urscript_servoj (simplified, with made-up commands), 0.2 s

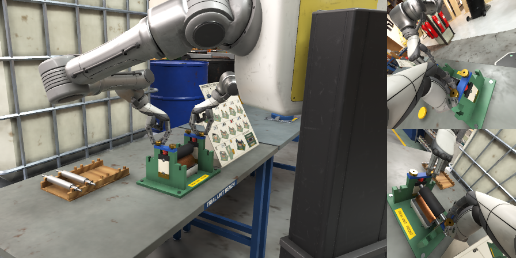R joints 43 35 -57 105 48 -60 14, 613 -39 179, -2 -1 -100, 57 82 -2, 17, tips 16 34 134, 26 67 135, 6 67 135, -11 46 61. L joints 45 53 -56 106 89 -59 -43, 568 168 178, 1 2 -100, 4 100 2, 17, tips 16 -34 134, 26 -68 135, 6 -65 134, -11 -46 60. Torso joints 875. Base. Camera -534 568 539, 86 -43 -26, -44 -90 2
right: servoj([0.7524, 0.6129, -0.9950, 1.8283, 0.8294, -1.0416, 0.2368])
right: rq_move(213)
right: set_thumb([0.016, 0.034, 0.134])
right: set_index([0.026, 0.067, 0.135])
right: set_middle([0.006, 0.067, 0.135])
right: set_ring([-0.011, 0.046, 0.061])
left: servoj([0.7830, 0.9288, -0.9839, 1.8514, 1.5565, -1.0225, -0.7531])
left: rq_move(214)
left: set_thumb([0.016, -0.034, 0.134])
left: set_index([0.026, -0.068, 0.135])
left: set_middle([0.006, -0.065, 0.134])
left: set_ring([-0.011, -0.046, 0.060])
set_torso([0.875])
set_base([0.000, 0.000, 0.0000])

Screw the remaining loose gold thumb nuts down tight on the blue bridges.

right: servoj([0.6249, 0.4686, -0.9391, 1.8694, 0.3376, -1.3128, 0.7959])
right: rq_move(251)
right: set_thumb([0.017, 0.059, 0.125])
right: set_index([0.024, 0.056, 0.131])
right: set_middle([0.006, 0.057, 0.131])
right: set_ring([-0.011, 0.047, 0.060])
left: servoj([0.9077, 0.8230, -1.0118, 1.6403, 1.8082, -1.3440, -1.3351])
left: rq_move(253)
left: set_thumb([0.017, -0.058, 0.125])
left: set_index([0.023, -0.052, 0.130])
left: set_middle([0.006, -0.055, 0.130])
set_base([0.000, 0.000, -0.0003])
